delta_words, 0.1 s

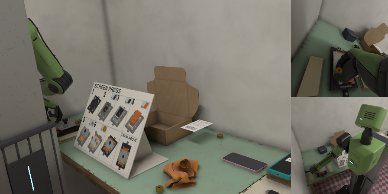R -531 477 1481, 0 100 0, 98 0 22, 18, tips 15 31 124, 24 64 126, 7 65 126, -10 40 63. Base. Camera 528, -3 26 97, 99 10 0

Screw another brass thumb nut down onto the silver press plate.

R right 1 up 1 cw 3 tipright 1 close 15t500506498i499495498m500495498r500500497 B500500500
